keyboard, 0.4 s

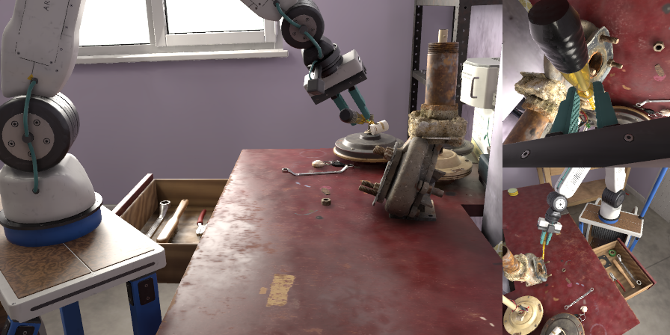R 206 218 971, 52 83 18, -84 46 29, 19. Camera 1207, -1 31 95, 100 4 0

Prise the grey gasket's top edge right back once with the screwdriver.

> a67 r5 w82 i2 q2 x19
